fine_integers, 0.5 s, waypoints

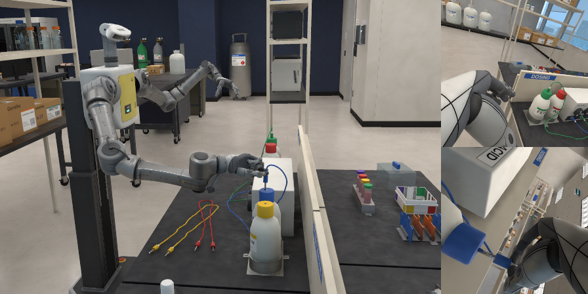R 798 -534 294, 94 -32 -13, 33 94 4, 0, tips 18 42 122, 22 60 124, 7 49 68, -11 47 60. L 523 552 407, 0 -77 -64, -100 0 0, 104, tips 9 10 133, 25 -112 135, 7 -113 135, -11 -113 131. Base. Camera 842 -1921 772, -14 95 -27, 99 14 -3
79843,-53399,29363,3178,16739,-2152,0,1823,4199,12242,2180,6003,12441,718,4866,6758,-1075,4712,6000,52327,55238,40651,17018,-17015,7986,10370,877,992,13309,2490,-11244,13485,651,-11257,13531,-1136,-11322,13129,0,0,0

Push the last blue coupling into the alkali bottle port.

80739,-53430,29576,3190,16783,-2166,0,1930,5328,11767,2138,4770,11828,715,4737,6879,-1073,4648,6012,52417,55162,40669,17001,-16951,7963,10370,877,986,13311,2492,-11248,13484,651,-11251,13532,-1136,-11321,13129,-43,-11,-1
